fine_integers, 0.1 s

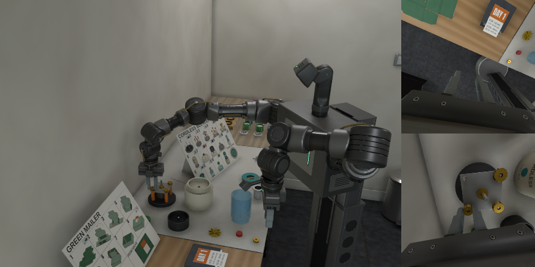R 655 -366 94, 0 0 -100, -90 45 0, 20. L 441 311 326, 0 0 -100, -44 -90 0, 35. Base. Camera 1005 1190 1092, -32 -85 -42, -93 36 0
65516,-36608,9417,16533,-26707,45,2029,44113,31146,32588,-30588,7060,4,3526,0,0,0

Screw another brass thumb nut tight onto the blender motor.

65402,-36681,9101,8661,-30183,41,29,44126,31099,32620,-30582,7058,4,3526,-5,0,-4
